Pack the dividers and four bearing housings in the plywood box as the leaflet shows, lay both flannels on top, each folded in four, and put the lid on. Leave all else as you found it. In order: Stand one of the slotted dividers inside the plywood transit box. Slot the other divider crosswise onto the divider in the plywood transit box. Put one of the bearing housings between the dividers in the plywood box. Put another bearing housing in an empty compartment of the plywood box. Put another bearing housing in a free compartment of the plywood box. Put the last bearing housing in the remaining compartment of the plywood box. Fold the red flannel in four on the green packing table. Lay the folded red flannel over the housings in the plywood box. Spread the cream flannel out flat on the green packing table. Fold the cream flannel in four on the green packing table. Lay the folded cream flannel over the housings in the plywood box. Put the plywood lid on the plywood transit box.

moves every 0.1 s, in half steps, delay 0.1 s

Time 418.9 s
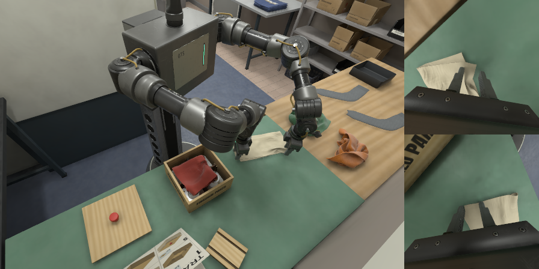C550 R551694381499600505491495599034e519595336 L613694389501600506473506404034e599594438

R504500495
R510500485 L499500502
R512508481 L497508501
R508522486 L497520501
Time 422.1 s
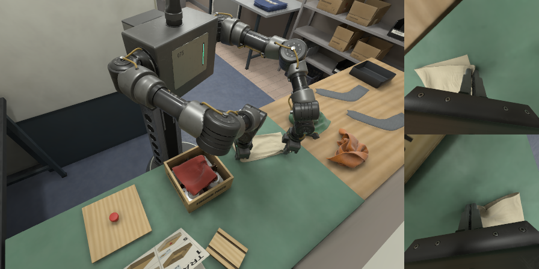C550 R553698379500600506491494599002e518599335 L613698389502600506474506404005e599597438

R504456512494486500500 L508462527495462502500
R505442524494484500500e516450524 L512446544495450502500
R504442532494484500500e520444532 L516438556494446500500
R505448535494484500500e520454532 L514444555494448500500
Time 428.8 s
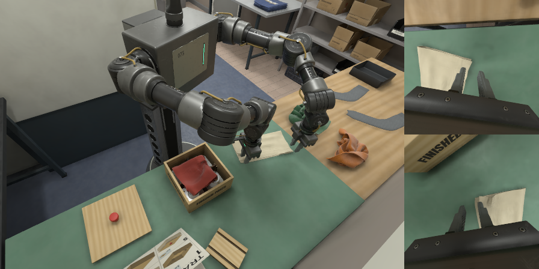C550 R558686370500600499473501596028e518588335 L620686388500600500527500404028e602593442

hold
hold
L497498501 B501500502
B505500514
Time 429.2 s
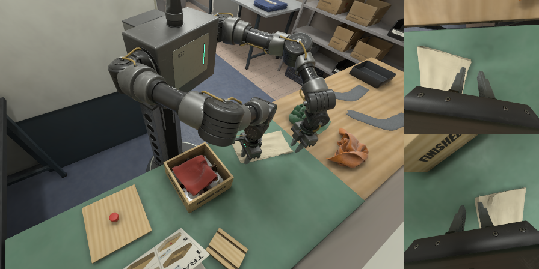C550 R558686370500600499473501596028e518588336 L620686388500600500528500404028e602593442

L500500500 B512500532
R504502501502498501500 L506502502 B518501549
R507502503 B520501554
L507504505 B518501548
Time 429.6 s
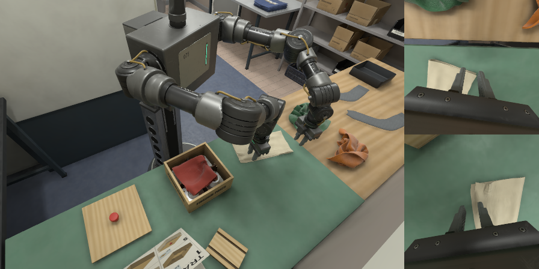C550 R573686377500600500461500592028e537588338 L633686403500600501539501408028e608593454

B511500531
hold
R491496496 L490494494
hold
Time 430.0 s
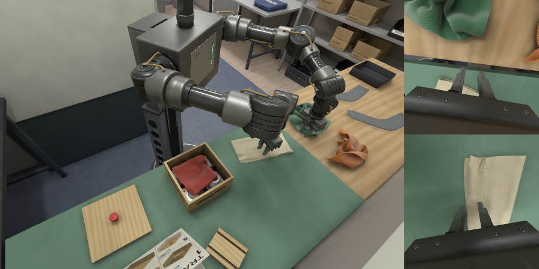C550 R579686382500600500456500590028e546588340 L638686410500600500544500410028e610593460

R499500497 L499500497
hold
hold
hold
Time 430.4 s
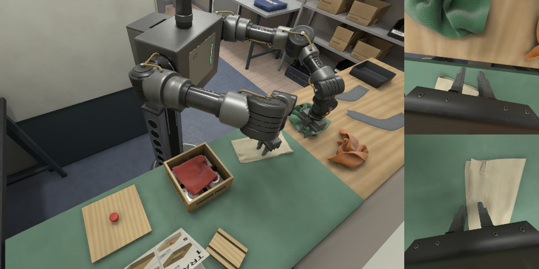C550 R579686381499600500456500590028e545588340 L638687410500600500544500410028e610593459

hold
hold
hold
hold
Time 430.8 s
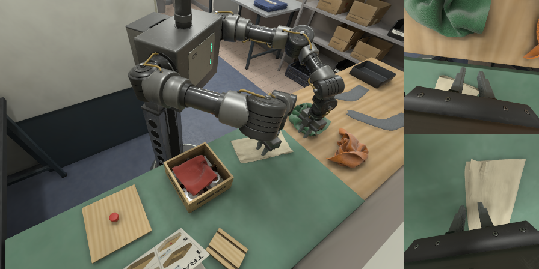C550 R579686381500600500456500590028e545588340 L637686410500600500544500410028e610593459

R504500501500488500540 L485500500500488500540
R505500504503476499540 L463500500497474501540
R510502506505458498540 L442502500495458502540
R512502507505448498532 L433502501495448502528
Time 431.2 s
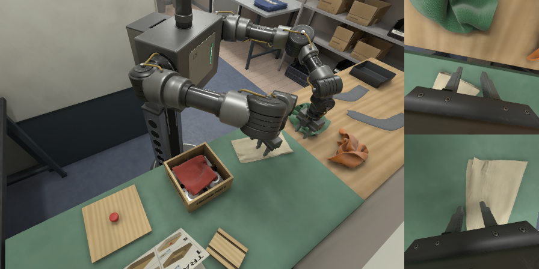C550 R580686382500600501448499585045e545588340 L633686410500600500552500415050e611593461

R516502509505442498500 L426502500495442502500
R516502509506442496500 L425502500495442502500
R517504507506442496500e503490508 L418502499492442503500e509510532
R516504509506440496500e502492505 L414504500492442503500e507502520
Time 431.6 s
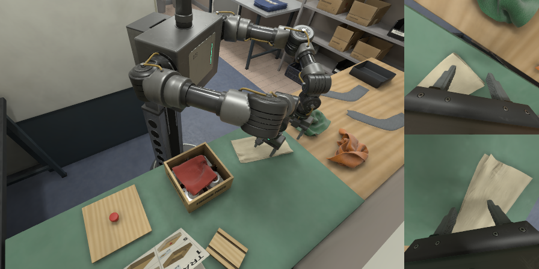C550 R583687383501600505420498560070e546587341 L620687410500600496579498439070e614596468

R516502509505440498500e506490513 L414502500494440504500e503502510
R515502510507440499500e506492513 L416502500494440504500e500512504
R516502509508442497500 L418502499494440504500
R514504508506442496500 L420504500494440504500
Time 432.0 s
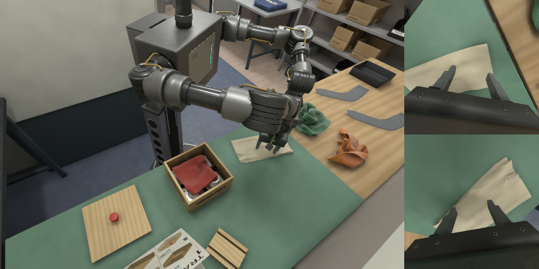C550 R586687385499600509403497525070e547586343 L604687410500600491596497474070e615597471

R512504507506442496500 L420504500494440504500e494506483
R514504508505440498500 L420504500494440504500e492494473
R512510507505448498500 L429508499495446502500e489502470
R510518506505456498500 L442518500495456502500e490524477
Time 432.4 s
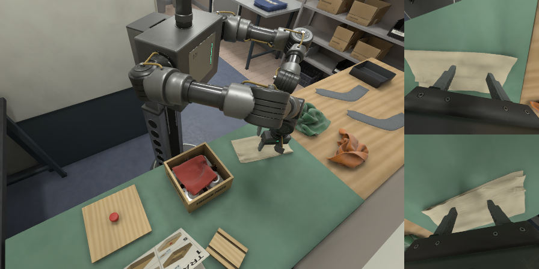C550 R588688386497599512401499488070e548585346 L589688409503599488599499512070e614598469

R507524503503474497500 L463526500497472503500e492530484
R504528501 L482530501e495524491
R500520500500498500500 L497520501
R500508500
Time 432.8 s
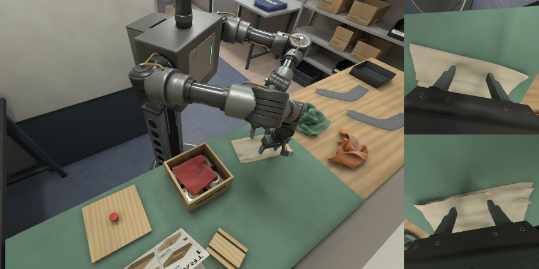C550 R589693387496599514404500472070e549587349 L583693410504599487596500528070e612603465

L500502500
hold
hold
R497512501500504500500 L498512506500504500500
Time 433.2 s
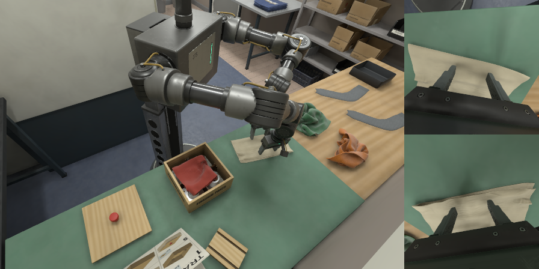C550 R589693387496599514404500472070e550588349 L583693410504599487596500528070e612603466

R495524502500508500500 L496526511500508500500
R492532503500508500500 L496534511500508500500
R497530503 L500530506
R500520500 L502518501
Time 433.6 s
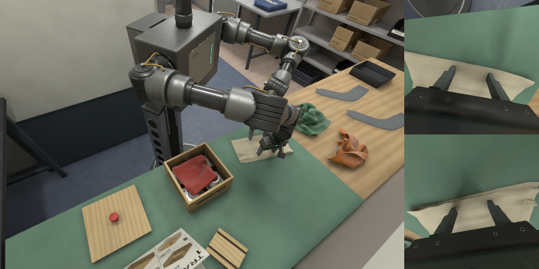C550 R589697387497599514403500476070e550591349 L582698411503599486597500524070e612607467

hold
L502514501
hold
hold
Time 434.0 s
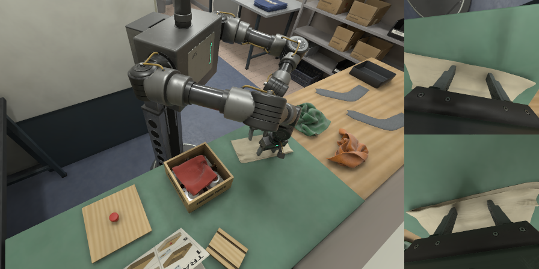C550 R589697387497599513403500476070e550592349 L582698411503599486597500524070e612607467

R498518499 L502516501
R500520500502500501490 L502518501502500501490
R500520500502500501490 L502520501502500501490
R500520500502500501490 L502520501502500501490
R500520500500500500490 L504520501500500500490
R500520500502500501490 L504520501500500500490
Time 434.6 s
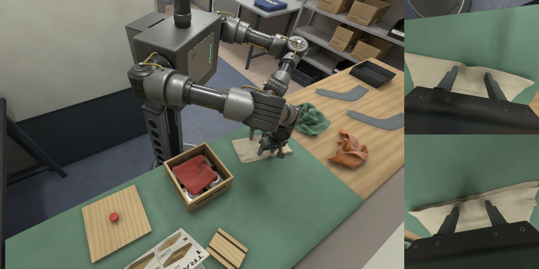C550 R588697387497599513403500476060e550592349 L582698411503599486597500524061e612607467

R500520500502500501490 L504520501502500501490
R501520498502500501490 L504520501502500501490
R501520498502500501490 L504520501502500501490
R501520498502500501490 L504520501500500500490
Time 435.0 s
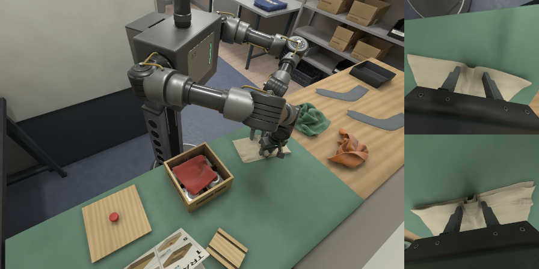C550 R588697387497599513403500476041e550592349 L582698411503599486597500524051e612607467

R503520499502500501490 L504520501502500501490
R501520498500500500490 L504520501502500501490
R501520498499500502490 L504520501502500501490
R501520498501500503490 L504520501500500500490
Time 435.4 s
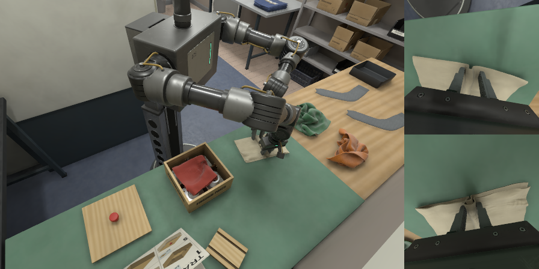C550 R588697387498599513403501476023e550592349 L582698411503599486597500523033e612607467

R501520498501500503490 L504520501500500500490
R503520499502500501492 L504520501502500501490
R503520499502500501493 L504520501502498501493
L504520501502498501493
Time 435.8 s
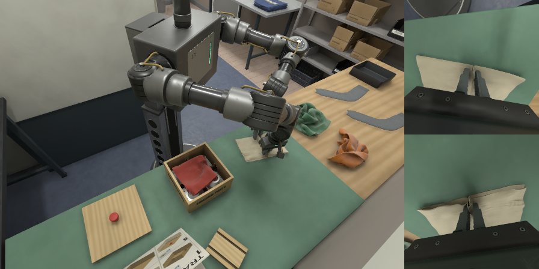C550 R588697387497599513403500476007e550592349 L582698411504599486597500523008e612607466

R503520499
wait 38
R504518500 L504518501
hold
hold
R501496498500504500500 L506496500499506502500
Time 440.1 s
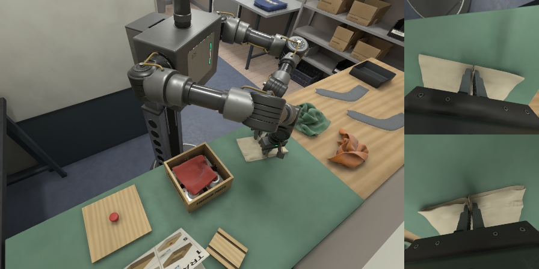C550 R588697387497599513403500476006e550592349 L582698411504599486597500524007e612607466

R498472499500510500500 L510472502500512500500
R494434498500520500500e485446479 L513434501500520500500
R490398498500526500490e478424474 L512398503500526500500
R482376497500530500500e471412471 L510376502500530500500e506386517
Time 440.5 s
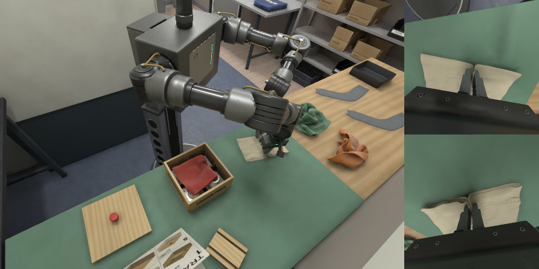C550 R588693387497599514402500482006e549588346 L584693411502599486598500518007e613604468

R481372499500532500500e468416472 L510372502500532500500e498372521
R486376498500532500500e466416478 L513374501502532501500e492378520
R488376497499532502500e464418483 L514376497502532501500e490396524
R487376490501534503500e458420481 L516376487502534501500e484408517
